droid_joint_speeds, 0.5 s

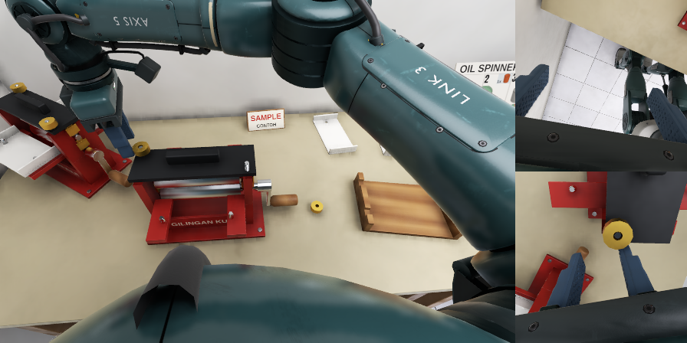R joints 100 -13 -96 55 -78 89 -27, 481 127 196, 1 -1 -100, -100 -6 -1, 39. L joints 14 119 13 112 127 -103 26, 299 388 377, 0 0 -100, 0 -100 0, 110. Torso joints 378. Base. Head -15 50. Camera 103 -18 502, 62 -17 -76, -25 -97 0

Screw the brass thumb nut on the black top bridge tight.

[0.00, 0.17, -0.01, 0.14, -0.01, -0.01, -0.04, 0.65, 0.02, -0.02, -0.01, 0.00, -0.01, -0.01, 0.00, 0.00, 0.000, 0.001, 0.000, -0.002, 0.00, 0.00]
